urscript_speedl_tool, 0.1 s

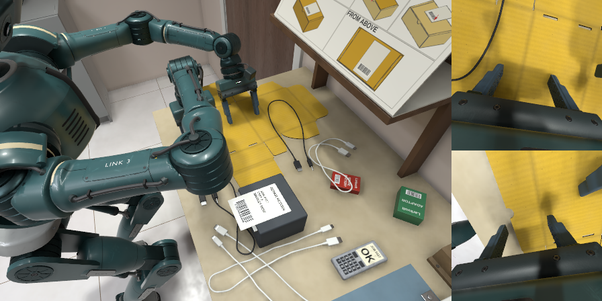R -118 585 579, 4 100 2, 93 -5 37, 70. L 7 606 668, 17 90 -40, -92 0 -38, 80. Base. Camera 624, -6 75 66, 100 8 0

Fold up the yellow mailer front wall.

speedl(in_tool([-0.121, -0.024, 0.045, 0.00, 0.00, 0.00]), a=5) # right
rq_move(92) # right
speedl(in_tool([0.000, 0.000, 0.000, 0.00, 0.00, 0.00]), a=5) # left
rq_move(70) # left
set_base([0.000, 0.000, 0.00])
